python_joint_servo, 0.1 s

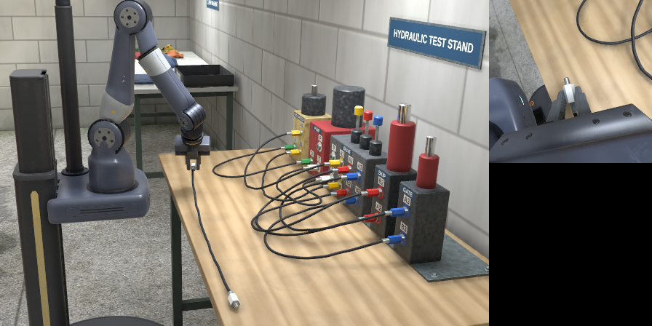R joints 17 19 126 42 47 -129, 325 34 88, 9 49 -87, 98 -18 0, 20. Torso joints 515. Base. Camera 45 -1804 694, 23 92 -30, 97 -23 2
arm.servo_j([0.296, 0.324, 2.207, 0.736, 0.821, -2.251])
arm.gripper.move(0.020)
torso.move(0.515)
base.move(0.000, 0.000, 0.000)

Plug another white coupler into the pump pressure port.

arm.servo_j([0.254, 0.271, 2.153, 0.746, 0.820, -2.030])
arm.gripper.move(0.000)
